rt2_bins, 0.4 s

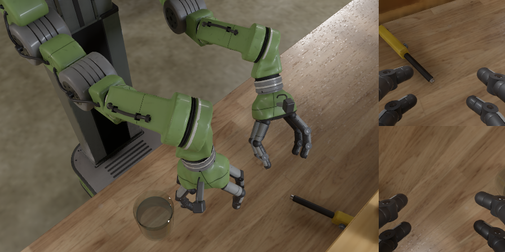R 649 -135 167, 18 13 -98, -70 -68 -22, 74, tips 19 -45 146, 18 45 147, -18 46 147, -18 -45 147. L 680 59 146, 67 -29 -68, -44 -90 -5, 70, tips 18 46 147, 18 -39 147, -18 -37 147, -18 38 147. Camera 839 -380 859, -42 39 -82, 68 73 0

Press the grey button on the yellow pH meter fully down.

0 131 116 128 129 135 132 109 128 129 128 128 127 128 128 128 128 128 129 128 145 125 114 127 146 182 165 128 118 128 128 133 128 128 131 128 128 125 128
